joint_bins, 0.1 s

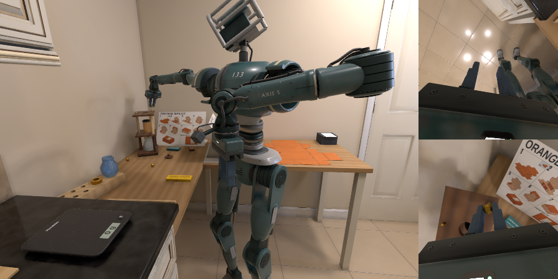R joints 57 109 -76 41 -81 61 26, 83 -907 353, 1 -46 -89, -100 0 -1, 18. L joints 108 66 -114 123 92 -80 36, 370 272 271, -1 0 -100, -35 -94 0, 37. Torso joints 503. Base. Camera 727 672 536, -58 -77 -28, -79 61 -3

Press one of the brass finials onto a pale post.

128 126 127 126 128 127 128 0 128 128 128 128 128 128 128 85 128 128 128 128
